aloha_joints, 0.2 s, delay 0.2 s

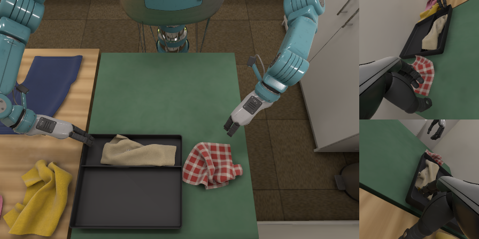R joints 52 40 -32 53 86 -79 -81, 546 -361 52, 0 0 -100, 30 95 0, 96, tips 15 -12 123, 22 106 124, 4 106 125. L joints 50 31 -43 87 58 -65 -15, 562 152 91, 0 0 -100, -67 74 0, 36, tips 15 -22 124, 21 -72 126, 4 -72 126. Torso joints 289. Base. Camera 782 -47 699, -38 4 -93, 10 100 1
[0.870, 0.547, -0.753, 1.524, 1.008, -1.134, -0.254, 0.37, 0.015, -0.022, 0.124, 0.021, -0.072, 0.126, 0.004, -0.072, 0.126, 0.908, 0.704, -0.557, 0.920, 1.508, -1.382, -1.416, 1.00, 0.015, -0.012, 0.123, 0.022, 0.106, 0.124, 0.004, 0.106, 0.125, 0.289, 0.000, 0.000, 0.000]

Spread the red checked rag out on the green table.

[0.983, 0.328, -0.784, 1.036, 1.089, -0.995, -0.576, 0.37, 0.015, -0.021, 0.124, 0.021, -0.072, 0.126, 0.004, -0.072, 0.126, 0.713, 0.891, -0.538, 1.487, 1.495, -1.235, -0.911, 0.68, 0.015, 0.011, 0.124, 0.021, 0.085, 0.125, 0.004, 0.089, 0.125, 0.289, 0.000, 0.000, 0.000]
